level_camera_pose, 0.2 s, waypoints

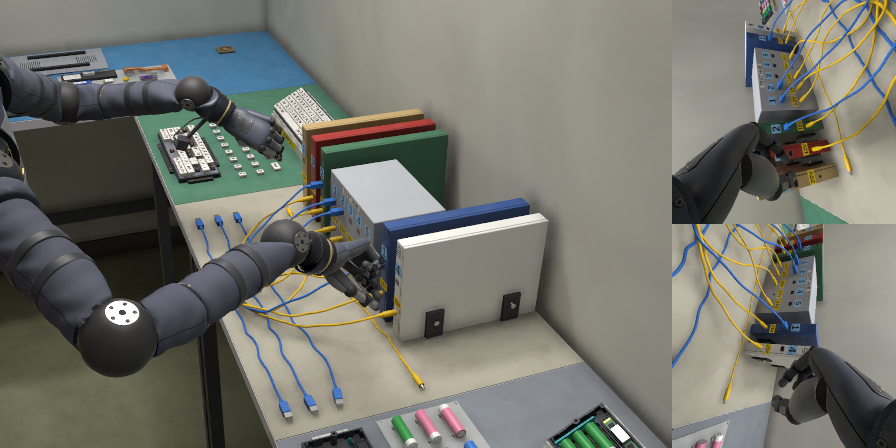R 69 813 1156, 67 73 -12, 17 0 98, 5, tips 15 32 124, 15 61 126, 6 43 74, -10 41 65, -21 40 59. L -131 813 1691, 44 73 53, -77 0 64, 5, tips 15 -32 124, 16 -61 125, 6 -43 74, -10 -40 66, -21 -39 59. Base. Camera 983, 0 50 86, 100 -1 0
R517703539567573488517500598005t500500500i500500500m500500500r500500500l500500500 L467703673544573553423500564005t500500500i500500500m500500500r500500500l500500500 B500500500

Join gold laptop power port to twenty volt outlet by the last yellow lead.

R522704537564577493509502600005r500499500 L468704678544577547428498570005m500500499
